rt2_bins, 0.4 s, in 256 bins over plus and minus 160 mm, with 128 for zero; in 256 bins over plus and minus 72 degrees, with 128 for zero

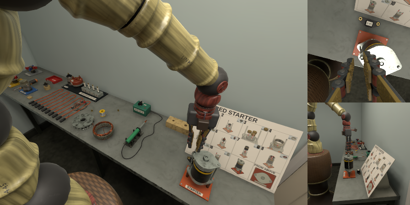R 440 -251 244, 3 -1 -100, 35 -94 2, 19. Base. Camera 40 -297 710, 69 41 -60, 52 -85 2

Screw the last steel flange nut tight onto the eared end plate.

0 127 164 136 119 118 153 219 128 128 128
